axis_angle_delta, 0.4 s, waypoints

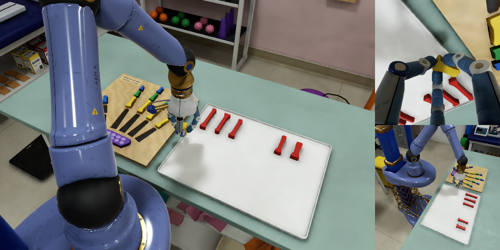R 455 40 65, 0 -1 -100, 95 32 0, 15, tips 0 -11 146, 16 9 146, -15 9 147. Base. Camera -113 -287 741, 62 34 -71, 48 -88 -1

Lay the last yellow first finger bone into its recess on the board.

position: -0.7 16.9 0.2; rotation: 0.03 -0.01 1.00 8.0; gripper: 0.0; thumb: 0.0 0.2 0.0; index: -0.3 -0.2 -0.2; middle: 0.4 -0.1 -0.1
base: 0.0 0.0 0.0
